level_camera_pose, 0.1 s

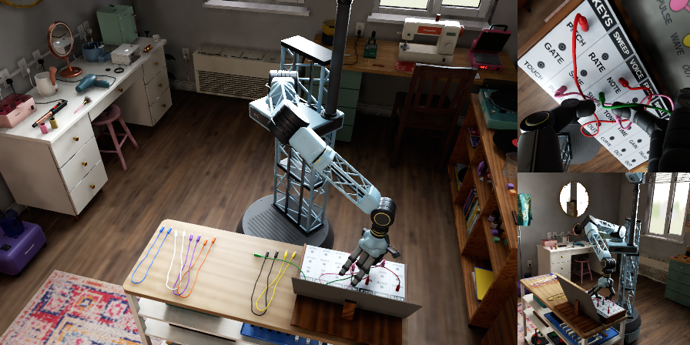R 433 1312 1017, -3 100 -8, -81 -7 -58, 23, tips 0 -25 159, 30 122 159, 0 22 161, -30 124 157. Base. Camera 1410, 0 63 77, 100 0 0
R608828504497600492419493442023t500500500i500500500m500500500r500500500 B500500500

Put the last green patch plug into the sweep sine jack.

R607813504497600492419493442020t500501499i500503497m500498500
